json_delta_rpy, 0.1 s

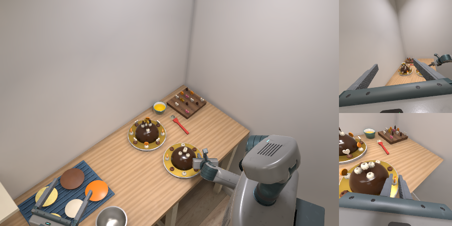R 318 -451 955, 29 -71 -64, -93 -38 0, 20. L 684 135 1337, 11 -99 -7, -99 -10 -8, 128. Base. Camera 207 482 2342, 21 -63 -75, -93 -37 5

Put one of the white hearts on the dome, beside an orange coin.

{"right": {"position": {"x": 3.8, "y": -10.7, "z": 8.0}, "rotation": {"roll": 0.0, "pitch": 0.0, "yaw": 0.8}}}
